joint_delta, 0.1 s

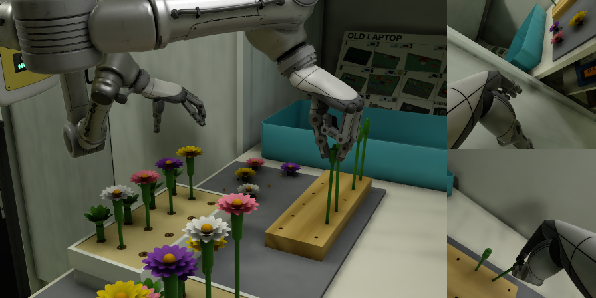R joints 78 48 -64 71 -124 73 -121, 791 -215 174, 0 0 -100, 95 -31 0, 1, tips 16 37 135, 17 62 136, 7 47 73, -11 45 65. L joints -1 7 -45 139 -51 -110 26, 396 207 71, 11 37 -92, -95 -24 -21, 104, tips 9 10 133, 25 -112 135, 6 -113 135, -11 -113 131. Torso joints 715. Base. Camera 769 -1013 459, -19 92 -34, 98 20 -1

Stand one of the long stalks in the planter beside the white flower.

R521514506509518523491499t501507498i501493498m500500500r500500500 B500500500
